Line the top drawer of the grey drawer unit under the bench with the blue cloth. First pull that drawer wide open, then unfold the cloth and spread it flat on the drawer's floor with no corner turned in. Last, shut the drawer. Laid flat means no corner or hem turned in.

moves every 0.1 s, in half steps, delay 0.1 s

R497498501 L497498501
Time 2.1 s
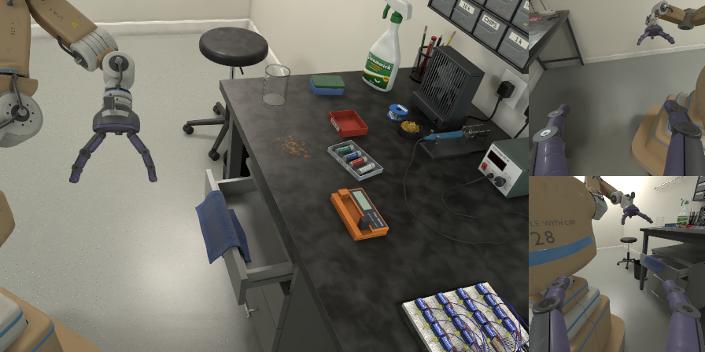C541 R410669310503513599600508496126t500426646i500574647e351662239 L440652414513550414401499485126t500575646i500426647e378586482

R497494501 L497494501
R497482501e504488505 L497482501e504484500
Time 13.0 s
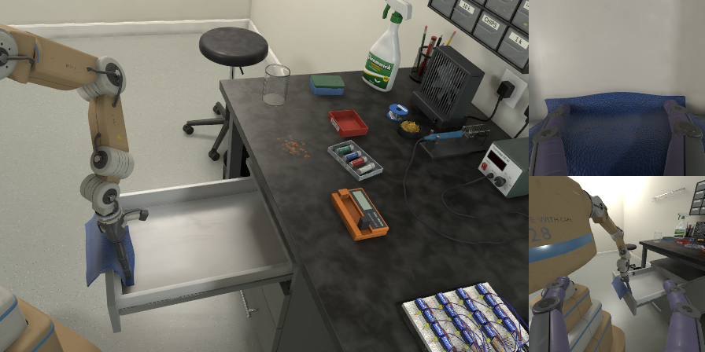C541 R410634310503513599600508496126t500426646i500574647e353627244 L431743437513599504533500405126t500575646i500426646e415639481

L498498499
hold
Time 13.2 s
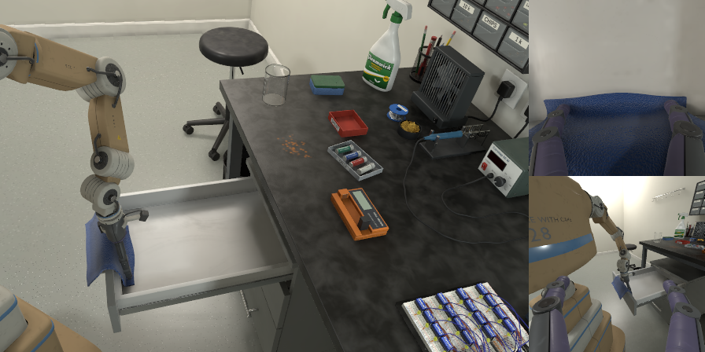C541 R410634310503513599600508496126t500426646i500574647e353627244 L431743437513599504533500405126t500575646i500425646e415639481

hold
hold
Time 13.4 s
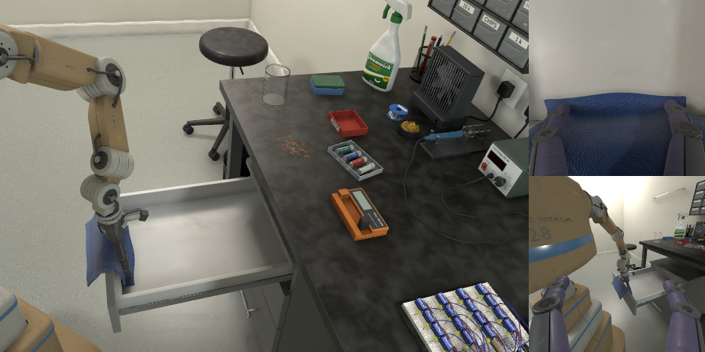C541 R410634310503513599600508496126t500426646i500574647e353627244 L431743437513599504533500405126t500575646i500426646e415639481

hold
Li500502500
Li500502501
L497500501
L500504500
L530504511502500496500
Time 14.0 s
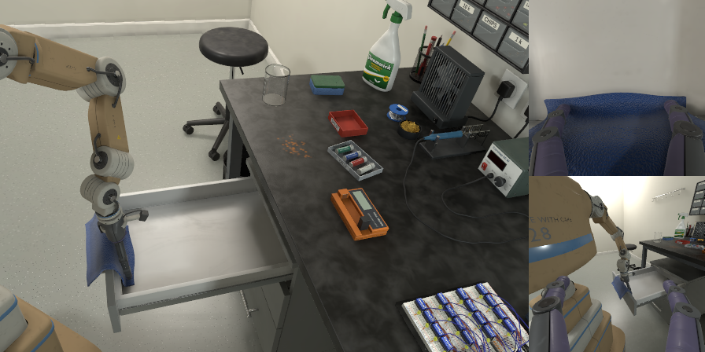C541 R410634310503513599600508496126t500426646i500574647e353627244 L431743437513599504533500405126t500575646i500426646e415639481

L575504526504500493500
L600504537502500492500
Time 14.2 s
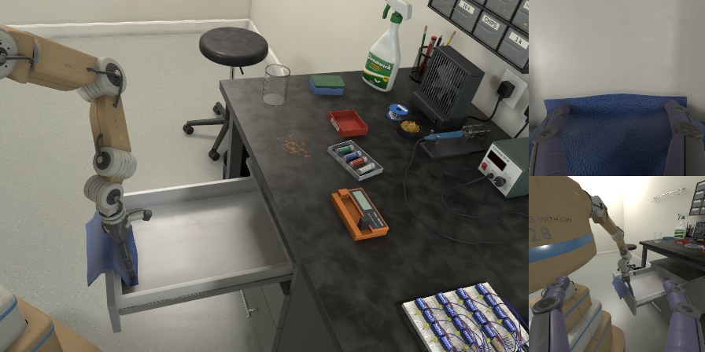C541 R409634310503513599600508495126t500426646i500574647e353627244 L438743439516599505532500405126t500576645i500425646e417638480

L610502540503500490500
L610502540503500490500i500503501
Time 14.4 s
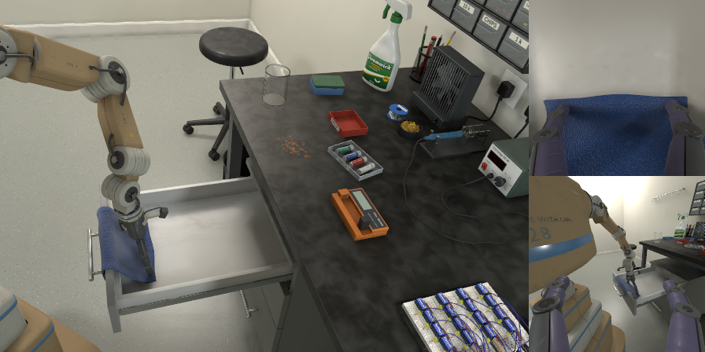C541 R410635310503513599600508496126t500426646i500574647e353627244 L449743443519598506532500405126t500576645i500425646e419637479

L610502540503500490500t500498501
L610502540504500488500
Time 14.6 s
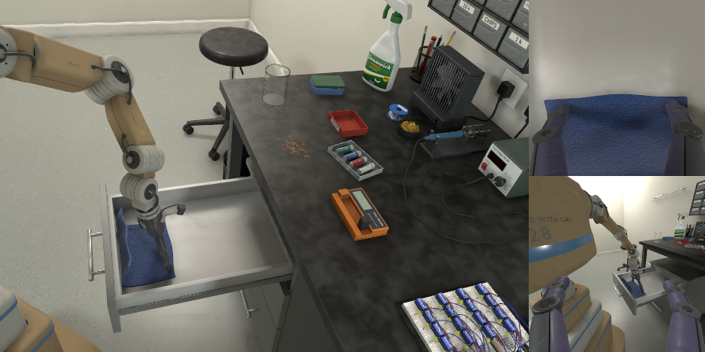C541 R410634310503513599600508496126t500426646i500574647e353627244 L461743447522597507532500405126t500576645i500425646e422637478

L607502538504500488500
L608502539503500490500i500503502
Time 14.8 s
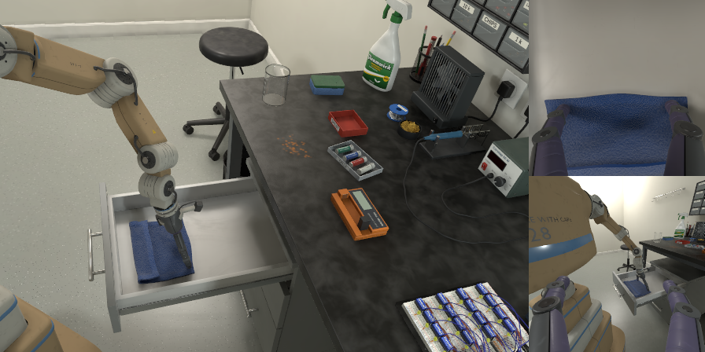C541 R410634310503513599600508495126t500426646i500574647e353627244 L473743451526596509532500405126t500576646i500425646e424638475

L607502538503500490500t500497502
L591502534503500490500i500504502
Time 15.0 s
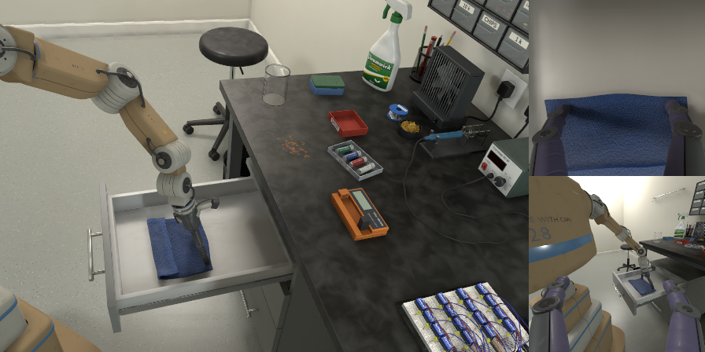C541 R410634310503513599600508495126t500426646i500574647e353627244 L485743455528595509532500405126t500575646i500425646e428639470

L568502525504500493500
L545502517503500495500
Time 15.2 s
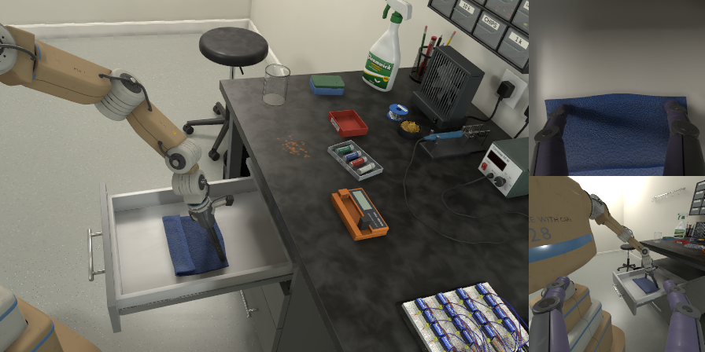C541 R410634310503513599600508495126t500426646i500574647e353627244 L493743458531595510532500405126t500575647i500426647e431640466

L527502509
L512494507
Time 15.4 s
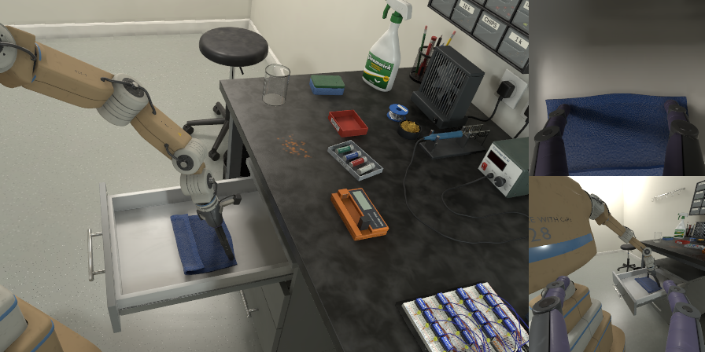C541 R410635310503513599600508496126t500426646i500574647e353627244 L496743459532594511532500405126t500575647i500426647e432640463

L504482502501500498500t500497500
L499480502t500498500
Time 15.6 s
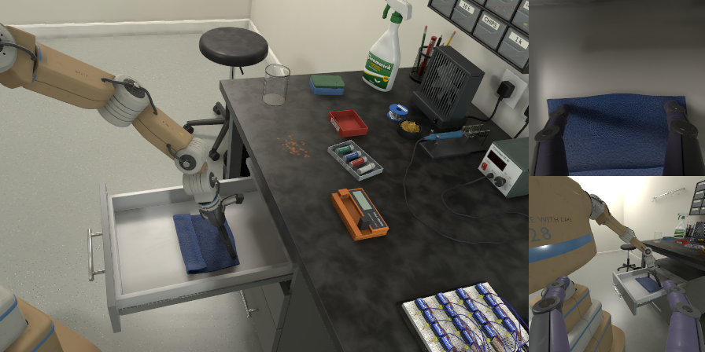C541 R410635310503513599600508496126t500426646i500574647e353627244 L497742459532594511532500405126t500573647i500428648e433639464

Lt500501499i500500499
Lt500502499i500498499
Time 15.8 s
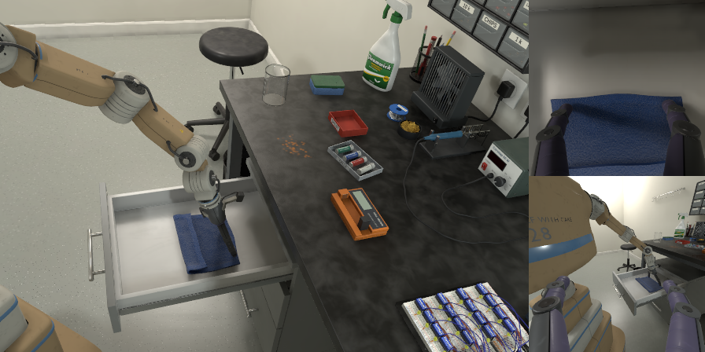C541 R410634310503513599600508496126t500426646i500574647e353627244 L497741459532594511532500405126t500573647i500429648e432639465

hold
hold
Lt500501500
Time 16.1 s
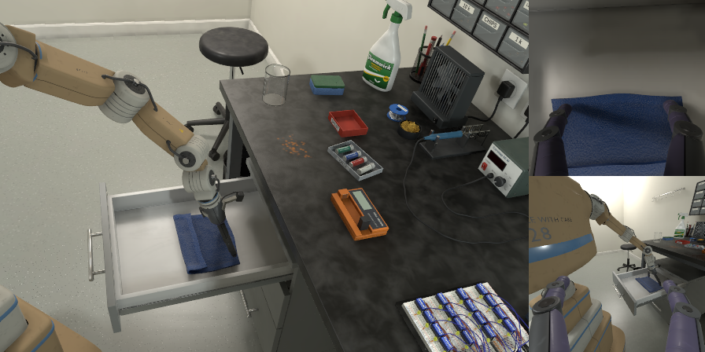C541 R410634310503513599600508496126t500426646i500574647e353627244 L496741459532594511532500405126t500575646i500426647e432639465

hold
L496496498
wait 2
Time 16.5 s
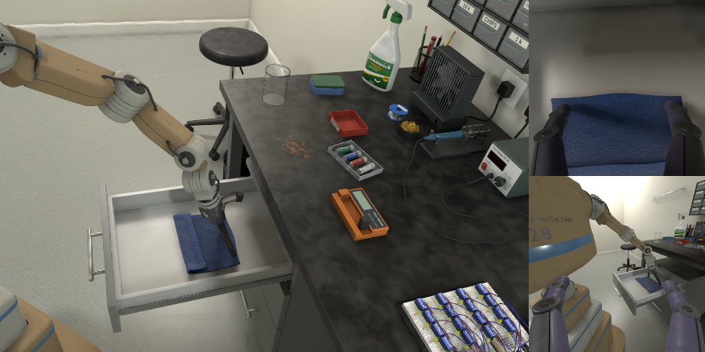C541 R410634310503513599600508496126t500426646i500574647e353627244 L496741459532594511533500405126t500575646i500426647e432639465

L480498494
L462500487499500502500
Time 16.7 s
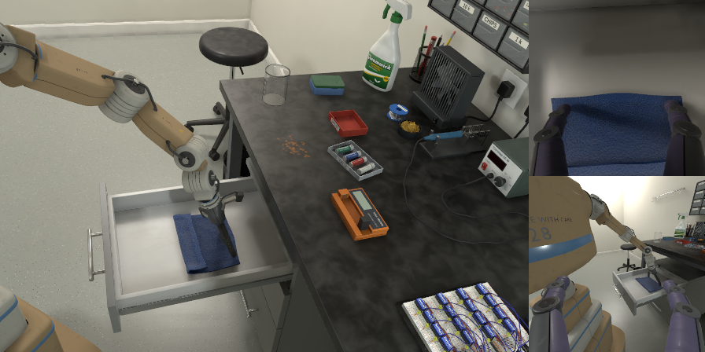C541 R410634310503513599600508496126t500426646i500574647e353627244 L495741459532594511533500405126t500575646i500426647e431639466

L448502482
L442502481499500502500
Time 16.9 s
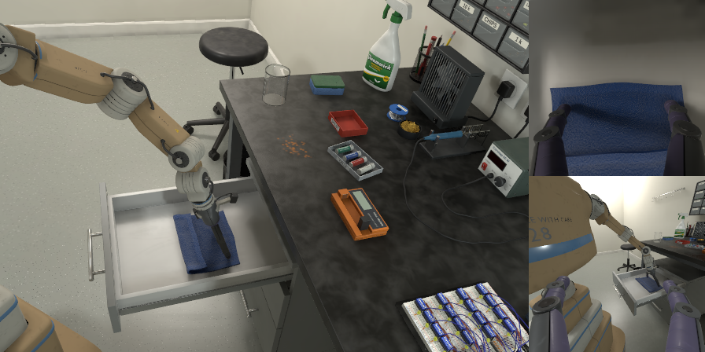C541 R410634310503513599600508496126t500426646i500574647e353627244 L490741457532594511532500405126t500575646i500426647e429638470

L439500479499500502500e485490524
L439498479499500502500
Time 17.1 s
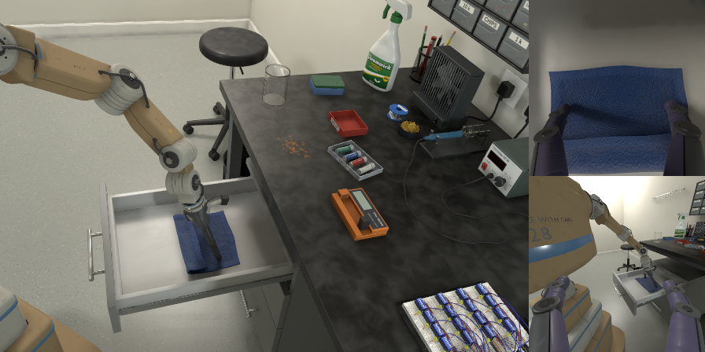C541 R410634310503513599600508496126t500426646i500574647e353627244 L483742455531594510532500405126t500575646i500426647e427637473

L438498481
L439498479498500504500
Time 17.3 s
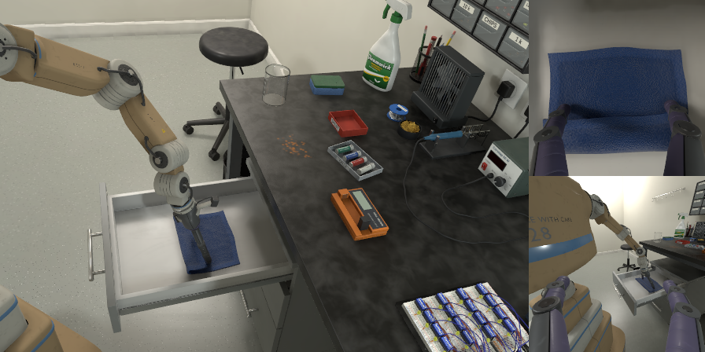C541 R410634310503513599600508496126t500426646i500574647e353627244 L477742453531595510532500405126t500575646i500426647e425636475

L439496479
L439496479
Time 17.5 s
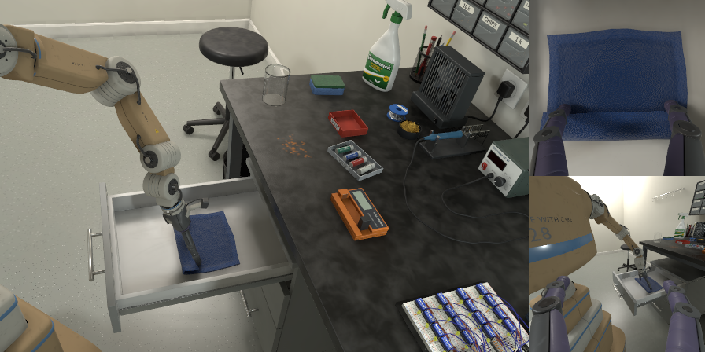C541 R410634310503513599600508496126t500426646i500574647e353627244 L470742450530595510533500405126t500575646i500426647e424636477

L439498479501500503500
L437498478
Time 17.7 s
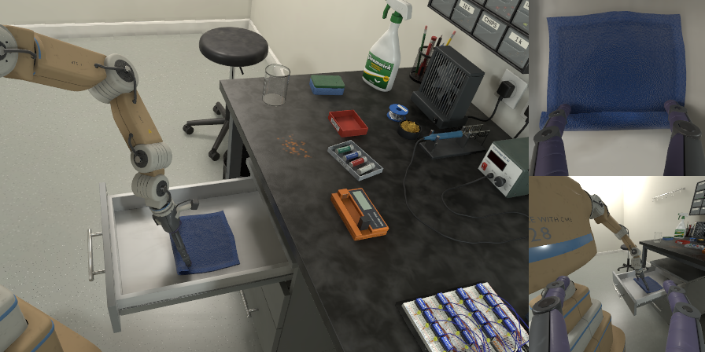C541 R410634310503513599600508496126t500426646i500574647e353627244 L464742448529595510533500405126t500575646i500426647e422636478

L439498479499500502500
L439498479498500504500
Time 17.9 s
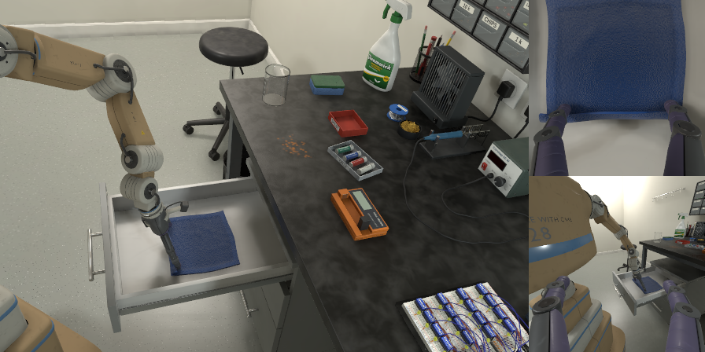C541 R410634310503513599600508496126t500426646i500574647e353627244 L457742446528595510533500405126t500575646i500426647e421636479

L439498479
L439494479
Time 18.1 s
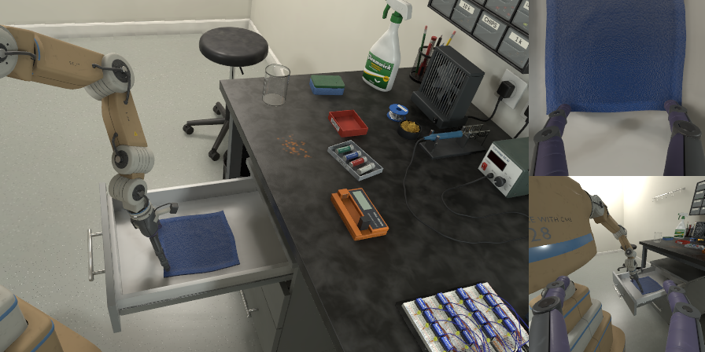C541 R410634310503513599600508496126t500426646i500574647e353627244 L451742444527596509533500405126t500575646i500426647e420636480

L442480481499500502500
L450462483498500504500
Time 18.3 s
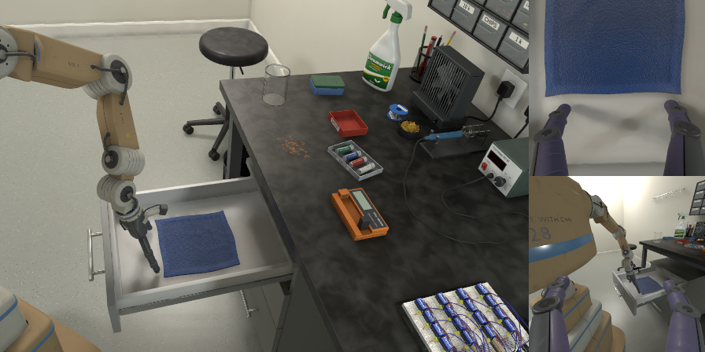C541 R410634310503513599600508496126t500426646i500574647e353627244 L444740441527596509533500405126t500575646i500426647e418636481

L464448488
L477444492
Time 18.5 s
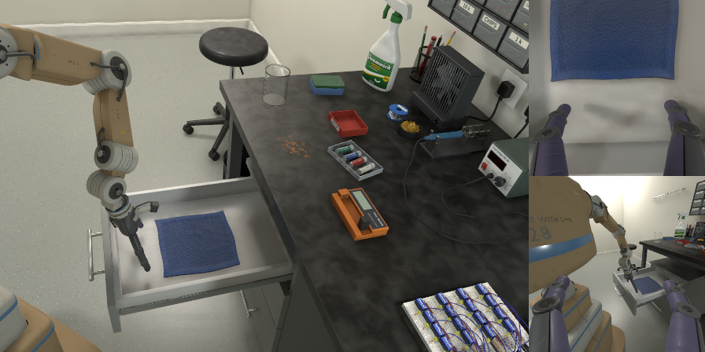C541 R410634310503513599600508496126t500426646i500574647e353627244 L440735440526596509533500405126t500575646i500426647e418633483

L487454495499500502500
L492468498
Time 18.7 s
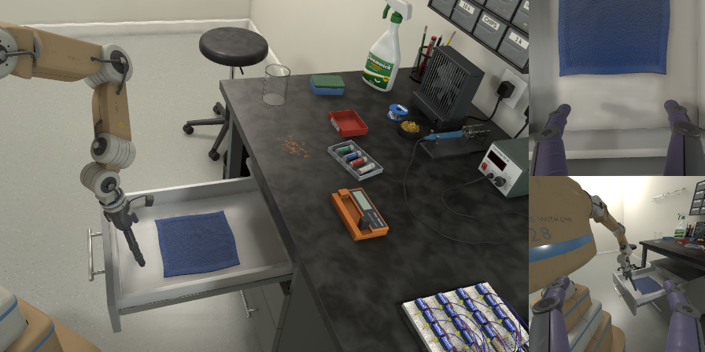C541 R410634310503513599600508496126t500426646i500574647e353627244 L439730439525596508533500405126t500575646i500426647e419631484

L496482500
hold
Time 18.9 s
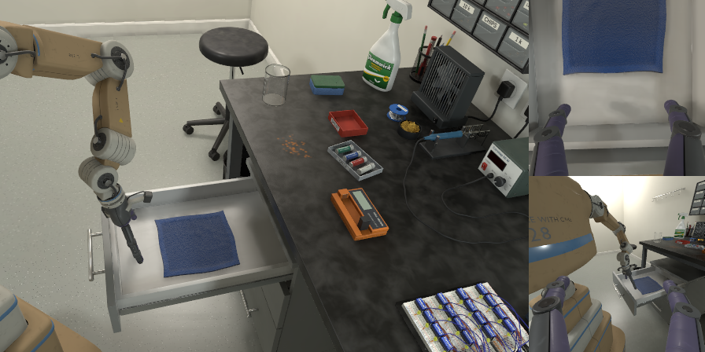C541 R410634310503513599600508496126t500426646i500574647e353627244 L438728439525596508533499405126t500575646i500426647e419630484

hold
hold
hold
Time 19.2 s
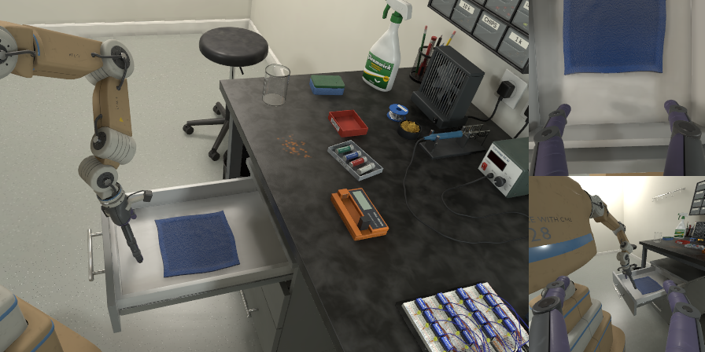C541 R410634310503513599600508496126t500426646i500574647e353627244 L438728439525597508533500405126t500575646i500426647e420630484

hold
L500500500
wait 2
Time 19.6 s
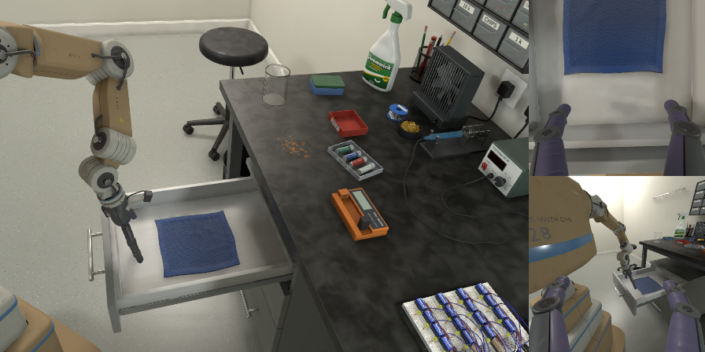C541 R410634310503513599600508496126t500426646i500574647e353627244 L438728439525597508533500405126t500575646i500426647e420630484

hold
L488478498499500502500
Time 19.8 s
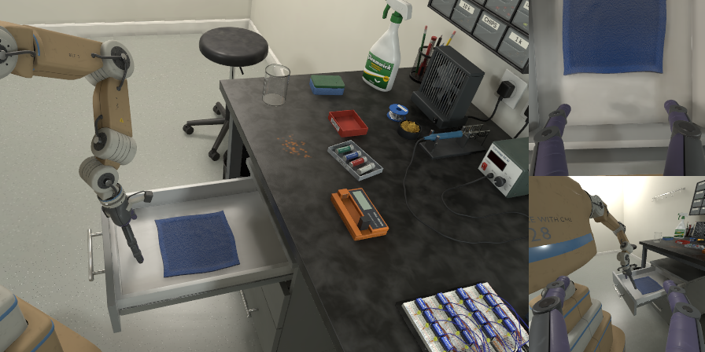C541 R410634310503513599600508496126t500426646i500574647e353627244 L438728439525597508533500405126t500575646i500426647e420630484

L474458493499500506500
L455446487497500510500
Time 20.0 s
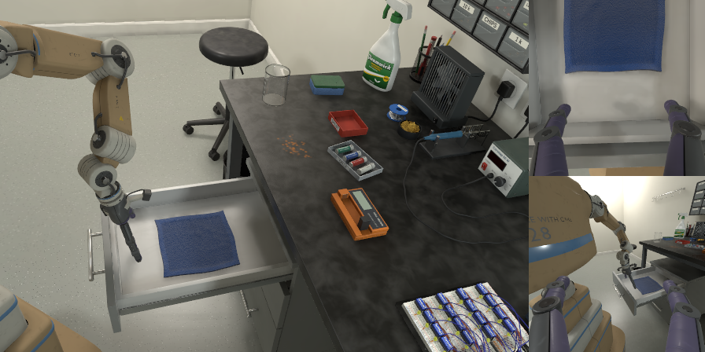C541 R410634310503513599600508496126t500426646i500574647e353627244 L436724439523597507532500405126t500575646i500426647e420629484

L435446482496500512500
L415462478499500511500
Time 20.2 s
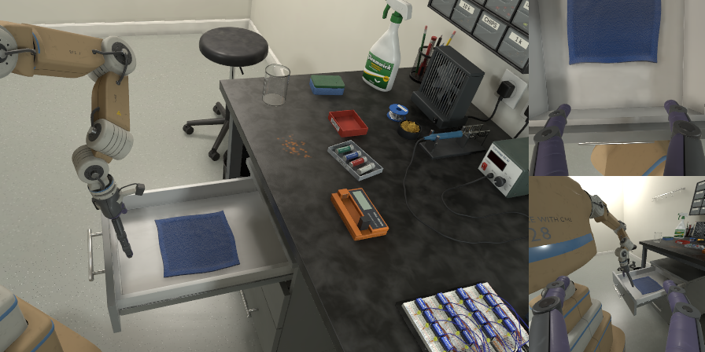C541 R410634310503513599600508496126t500426646i500574647e353627244 L429718436519598506532499405126t500575646i500426647e421628484

L404490472500500509500e521556452
L416524474e507554456
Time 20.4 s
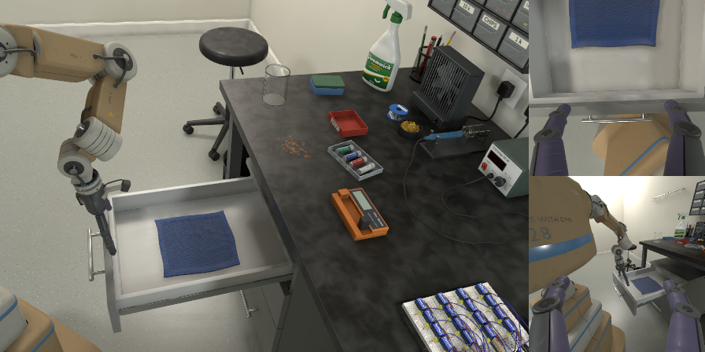C541 R410635310503513599600508496126t500426646i500574647e353627244 L419717433516599505532500405126t500575646i500426647e423634479

L440552480501500498500e480536487
L468556492503500495500e471508516
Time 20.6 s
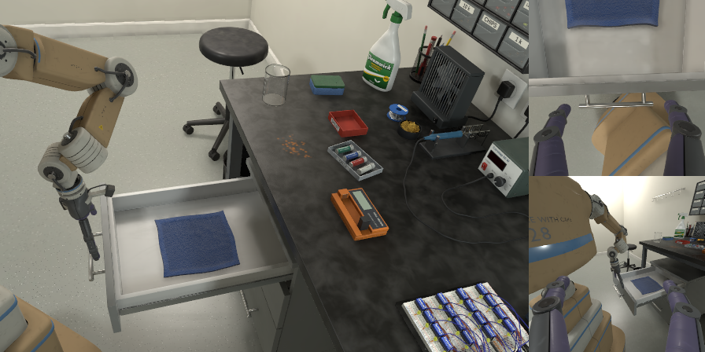C541 R410635310503513599600508496126t500426646i500574647e353627244 L412722431516599505532500405126t500575646i500426647e421638477

L498548504504500493500e483488523
L519538508502500492500
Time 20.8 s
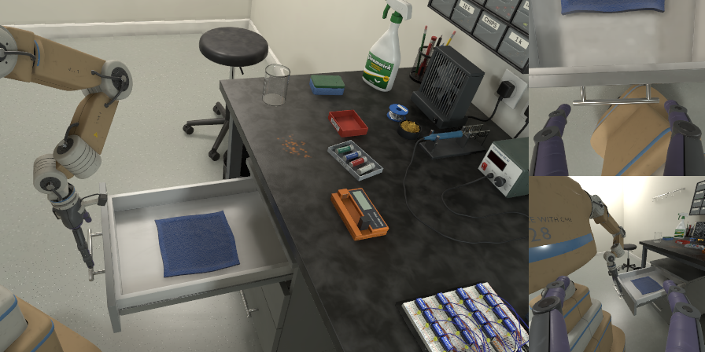C541 R410634310503513599600508496126t500426646i500574647e353627244 L411728431518598507533501405126t500575646i500426647e419637479

L536522512501500489500
L553504519501500489500
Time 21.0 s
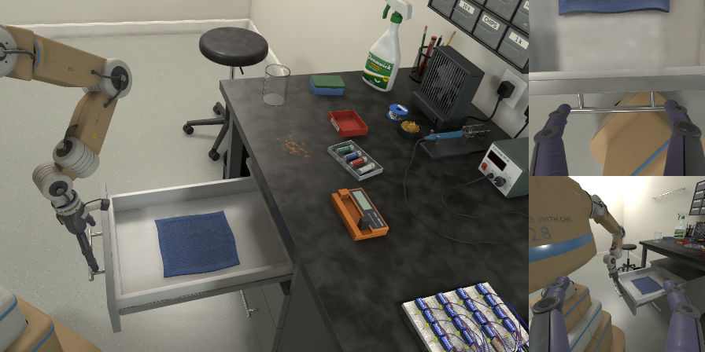C541 R410635310503513599600508495126t500426646i500574647e353627244 L415731433522597508533501406126t500575646i500426647e420636480

L575498526502502488500
L597496531503500486500
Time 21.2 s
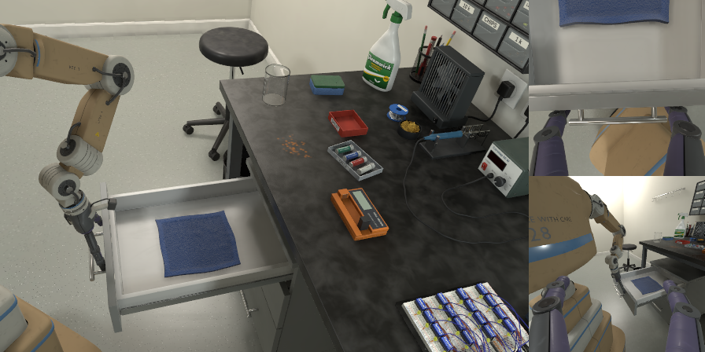C541 R410634310503513599600508496126t500426646i500574647e353627244 L421731435525596509532500405126t500575646i500426647e421633481

L607496536504498488500
L609496537504500488500
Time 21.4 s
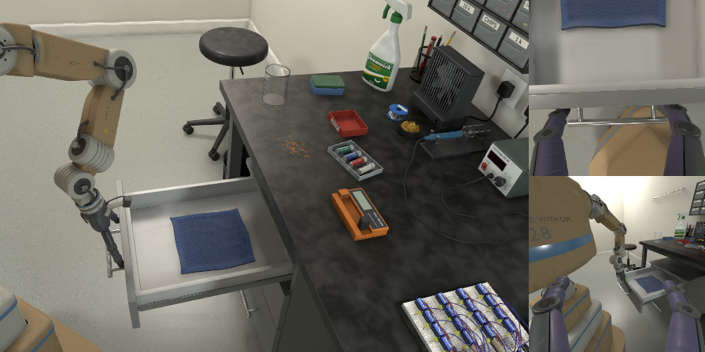C541 R410634310503513599600508496126t500426646i500574647e353627244 L433731439529595510532500405126t500575646i500426647e423630482

L611496538503500486500
L611496538503498486500
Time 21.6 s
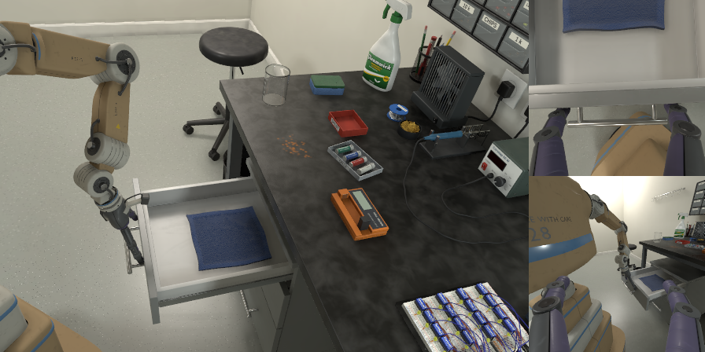C541 R410634310503513599600508496126t500426646i500574647e353627244 L444731443533594511532500405126t500575646i500426647e424628482

L609496537505500487500
L609494537505500487500
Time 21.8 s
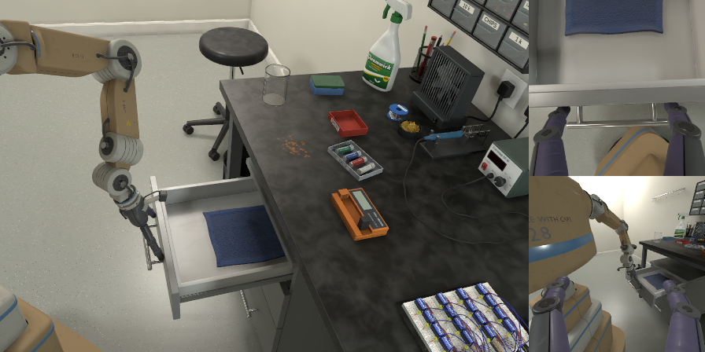C541 R410634310503513599600508495126t500426646i500574647e353627244 L456731446537592513532500405126t500575646i500426647e425626482

L610494540504498484500
L610496540505498482500
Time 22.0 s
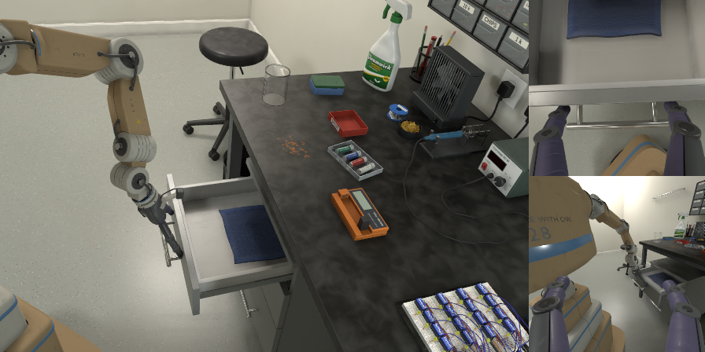C541 R410634310503513599600508496126t500426646i500574647e353627244 L467731450541590514532500405126t500575646i500426647e426626481

L611496538506500480500
L609496537506500480500t500499500
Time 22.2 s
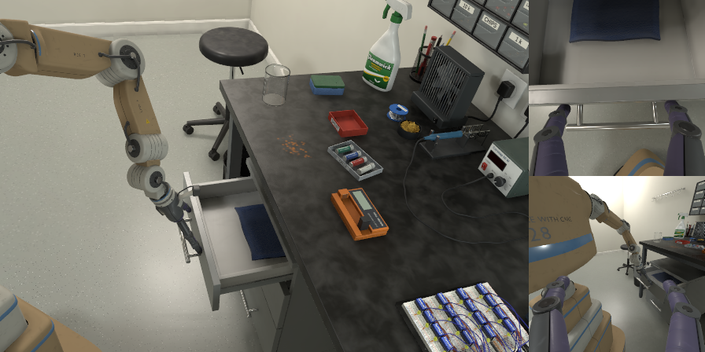C541 R410634310503513599600508495126t500426646i500574647e353627244 L479731455547587516532500405126t500575646i500426647e428627480

L607494536506500480500e522514471
L605494537507500483500
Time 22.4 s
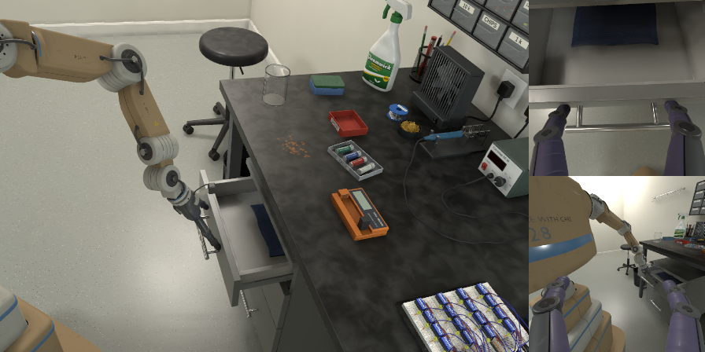C541 R410634310503513599600508495126t500426646i500574647e353627244 L491731458553583518532500405126t500575646i500426647e430629477

L603494536507500483500
L593496533507500483500i500501500
